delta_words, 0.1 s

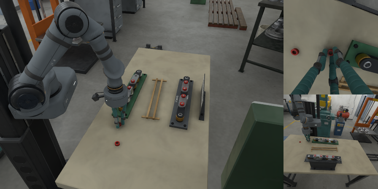R -113 716 689, 0 100 0, -70 0 71, 20. Base. Camera 1581, 0 62 78, 100 1 0

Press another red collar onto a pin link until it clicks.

R tipaway 0 close 8
